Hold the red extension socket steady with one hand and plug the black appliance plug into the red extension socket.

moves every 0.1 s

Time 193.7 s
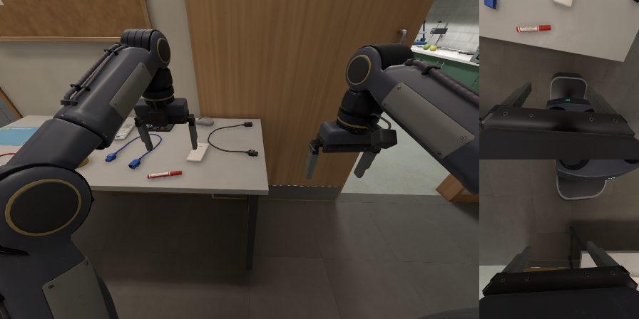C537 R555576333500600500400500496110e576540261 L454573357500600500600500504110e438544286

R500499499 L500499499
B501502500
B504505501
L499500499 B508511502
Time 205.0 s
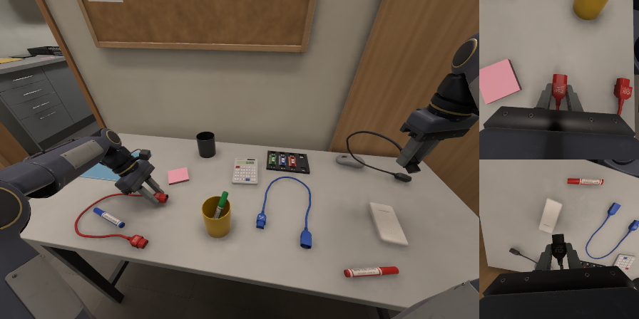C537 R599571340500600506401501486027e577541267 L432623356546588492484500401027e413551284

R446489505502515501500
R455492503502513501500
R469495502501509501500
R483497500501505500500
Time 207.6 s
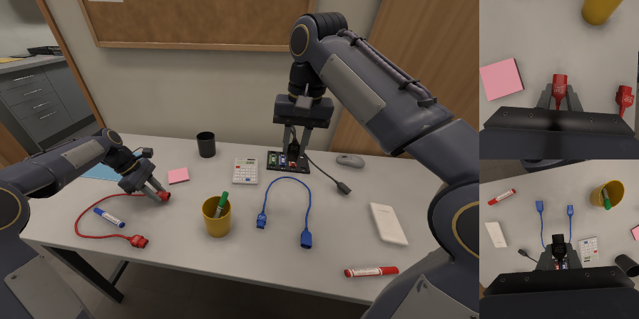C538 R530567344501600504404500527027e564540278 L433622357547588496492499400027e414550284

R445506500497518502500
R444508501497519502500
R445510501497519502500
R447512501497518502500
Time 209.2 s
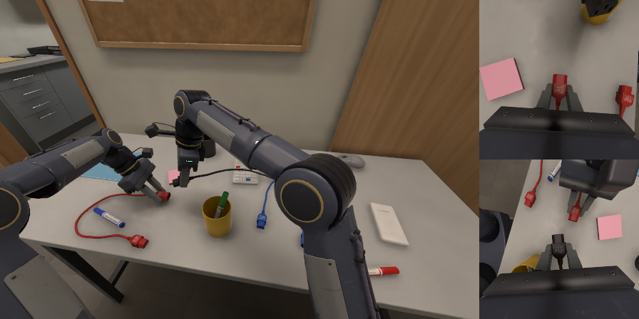C538 R457600350472596493476501597027e528551298 L434622357547588496492499400027e414550284

R481533508499519508500
R484535509500519508500
R488537510500518507500
R492533509501514505500
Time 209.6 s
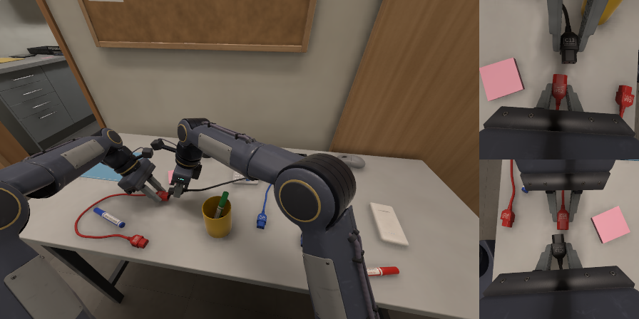C538 R450615354462593500502501600027e527551299 L434622357547588496492499400027e414550284

R496527507501510502500
R499517504
hold
hold
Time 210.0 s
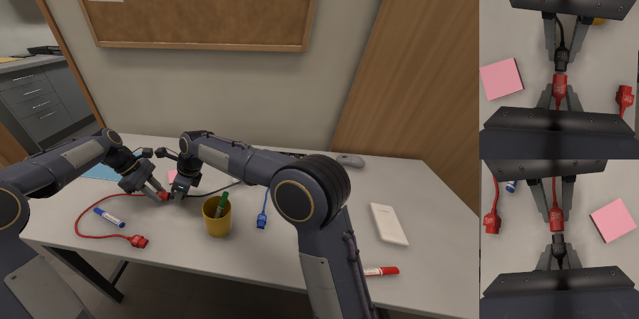C538 R449621356461592503508500600027e526552299 L434622357547588496492499400027e414550284

hold
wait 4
R501499500500501501500
hold
L502499499
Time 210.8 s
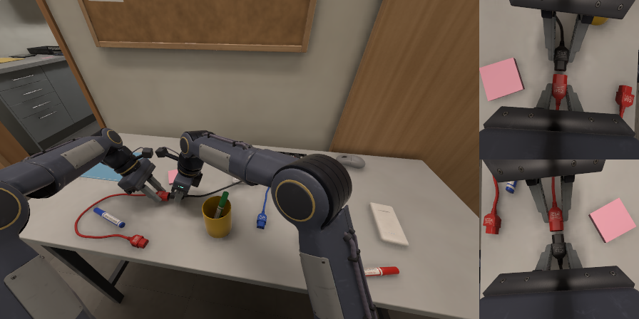C538 R449621356461592503508500600027e526552299 L434622357547588496492499400027e414550284

R501499499500500500500
hold
hold
R500502498499500499500
R499505498498501498500
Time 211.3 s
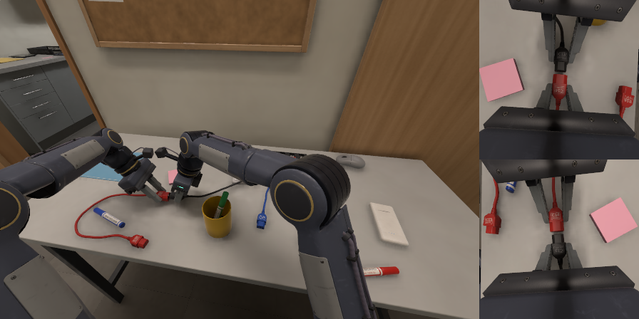C538 R449622356462592502508501600027e526552299 L434622357547588496492499400027e414550284

R499504498498501498500
hold
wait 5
R500499500500500501500
R498500500
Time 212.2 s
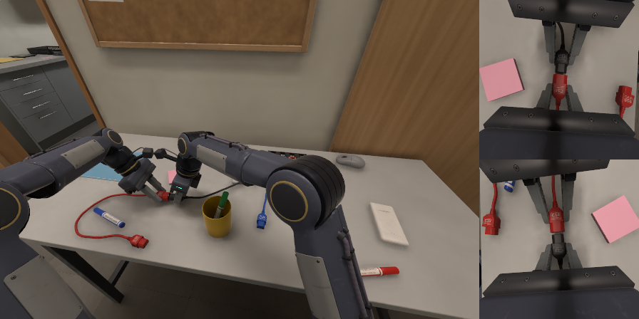C538 R448622356463593501509502600027e525553300 L434622357547588496492499400027e414550284

R496500500501500501500
R494499499
R493498499 L502499499
R492499500500500501500 L503499499500500499500
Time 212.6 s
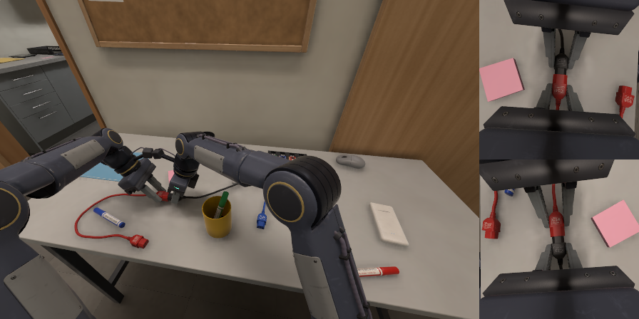C538 R446623356462592502509501600027e523554300 L434622357547588496492499400027e414550284

R492500500500500502500 L506499499500500498500
R491499500500500503500 L508499499500500497500
R489499499500500503500 L511499498
R487499499501500504500 L512499498500501497500
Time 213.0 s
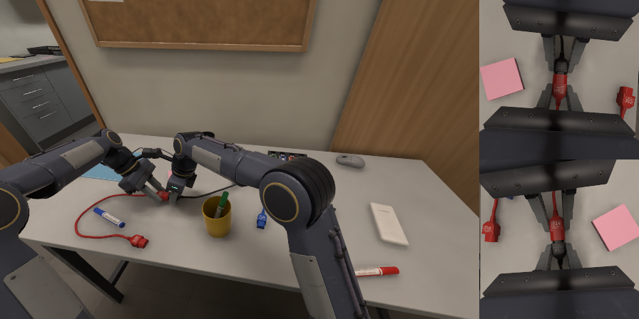C538 R444623356461592501509502600027e522555301 L434623357547588497494500400027e414550284

R485499499 L515498497500502496500
R483498499501500505500 L517498497500502495500
R485498499
R486498499500501505500
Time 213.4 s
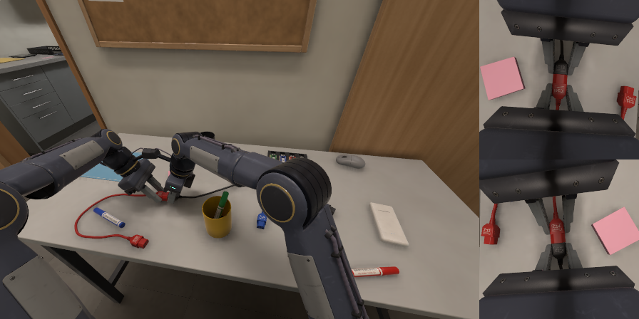C538 R443623357461592502508502600027e521556302 L434623357547588497494500400027e414550283

hold
hold
R493498498500501504500 L515498497
R498498497500501503500 L512498497500501496500
R500499497500501502500 L506498498500501498500
